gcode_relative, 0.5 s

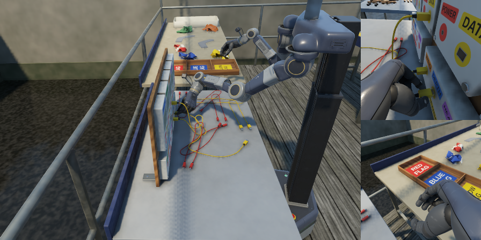R 455 -465 248, 49 37 -79, 64 -77 4, 26, tips 15 26 124, 21 67 126, 4 67 125, -12 68 122, -28 70 109. L 642 112 82, 62 23 -75, 33 -94 -2, 3, tips 13 -33 124, 16 -57 126, 7 -45 63, -10 -43 56, -22 -41 51. Base. Camera 299 1327 809, 22 -82 -53, -97 -24 -3

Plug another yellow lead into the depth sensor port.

T1 G91 G1 X-0.4 Y-0.1 Z0.1 A0.0 B0.0 C0.0 S25.5
T2 G91 G1 X9.2 Y-0.1 Z0.2 A0.0 B0.0 C0.0 S0.0
T2 M100 (thumb) -2.0 -2.0 -1.5
T2 M100 (index) 0.4 1.5 -2.0
